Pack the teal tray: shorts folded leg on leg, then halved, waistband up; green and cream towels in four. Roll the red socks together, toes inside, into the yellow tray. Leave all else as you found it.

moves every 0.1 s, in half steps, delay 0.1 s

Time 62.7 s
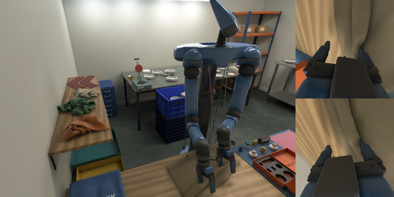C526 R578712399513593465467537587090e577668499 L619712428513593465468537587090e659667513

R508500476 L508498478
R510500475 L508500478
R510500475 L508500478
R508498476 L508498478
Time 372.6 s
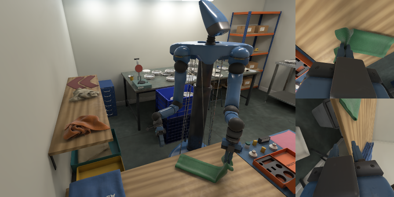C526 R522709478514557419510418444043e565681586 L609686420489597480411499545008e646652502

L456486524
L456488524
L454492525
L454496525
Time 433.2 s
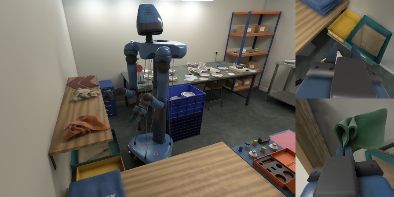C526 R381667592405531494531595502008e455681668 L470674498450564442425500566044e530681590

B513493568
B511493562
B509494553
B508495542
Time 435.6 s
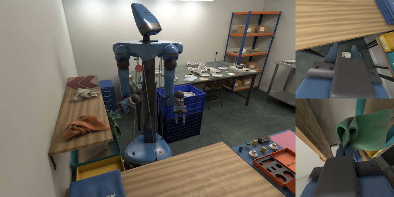C526 R429667517429531437523595521008e441681621 L556674497495564424400500506044e548681607

hold
hold
hold
hold
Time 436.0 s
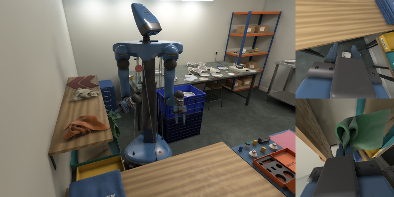C526 R429667517429531437523595521008e441681621 L556674497495564424400500506044e548681607

hold
hold
hold
hold
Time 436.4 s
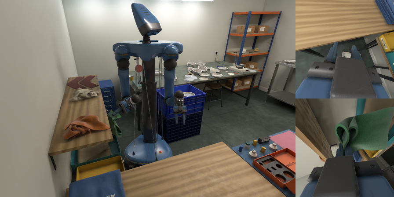C526 R429667517429531437523595521008e441681621 L556674497495564424400500506044e548681607

hold
hold
hold
hold
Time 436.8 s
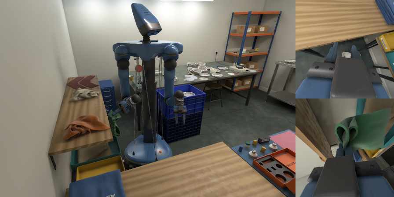C526 R429667517429531437523595521008e441681621 L556674497495564424400500506044e548681607

hold
hold
hold
hold
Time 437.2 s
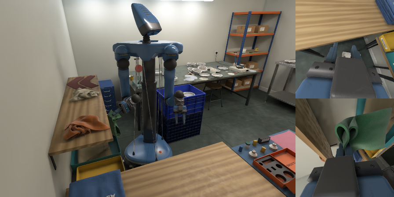C526 R429667517429531437523595521008e441681621 L556674497495564424400500506044e548681607

hold
hold
hold
hold
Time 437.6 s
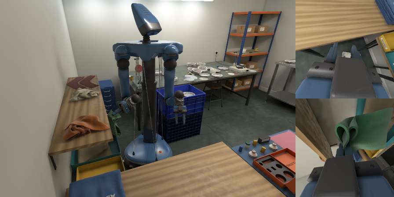C526 R429667517429531437523595521008e441681621 L556674497495564424400500506044e548681607

hold
hold
hold
hold
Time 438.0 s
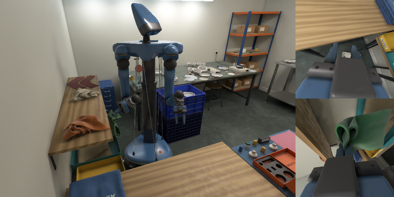C526 R429667517429531437523595521008e441681621 L556674497495564424400500506044e548681607

hold
hold
hold
hold
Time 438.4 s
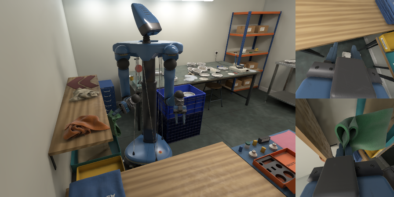C526 R429667517429531437523595521008e441681621 L556674497495564424400500506044e548681607

hold
hold
R493502493499502503500
R486504483498504504500
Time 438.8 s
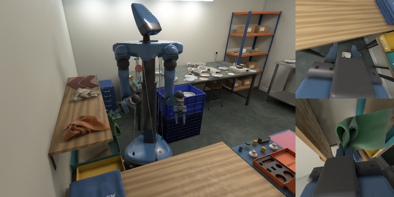C526 R429667517429531437523595521008e441681621 L556674497495564424400500506044e548681607

R477506472498508504500
R471508466497510507500
R469508463495510508500
R467506464495510508500
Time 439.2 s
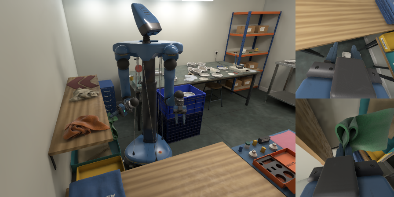C526 R423668511424526441520597517008e442681616 L556674497495564424400500506044e548681607

R464508466495512508500
R464506466495512508500
R463504469495510508500
R462504470494510506500
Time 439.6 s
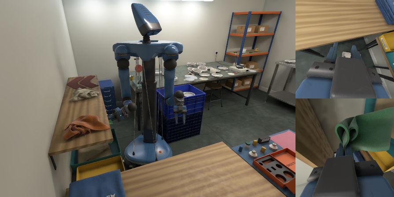C526 R416670503417520448517598512008e444680609 L556674497495564424400500506044e548681607

R461506473496508505500
R461506473499506503500
R459504474498506501500
R458502472498506501500
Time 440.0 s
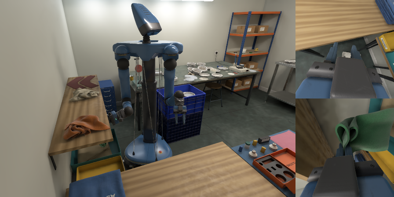C526 R407672496414517452515599509008e444679602 L556674497495564424400500506044e548681607

R458504475
R458504475498504501500
R458502475498506501500
R456502476499506503500
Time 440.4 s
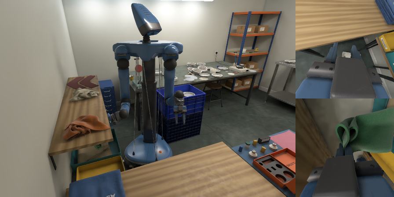C526 R397673490412517456515599507008e443677595 L556674497495564424400500506044e548681607

R457504478501506502500
R455504479500506500500
R455502479498504501500
R455502479498504501500
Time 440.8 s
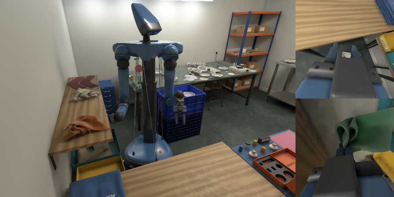C526 R387674484410516460515599507008e441675588 L556674497495564424400500506044e548681607

R455502481500504500500
R455502479
R454504480500502500500
R455502481500504500500
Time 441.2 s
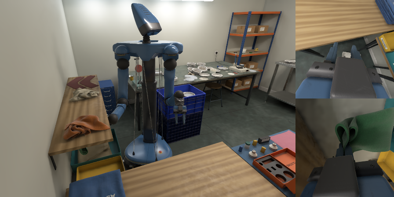C526 R377674480409516462515599507008e438672582 L556674497495564424400500506044e548681607

R455502481500504500500
R456502483
R465500487499502498500
R475500490
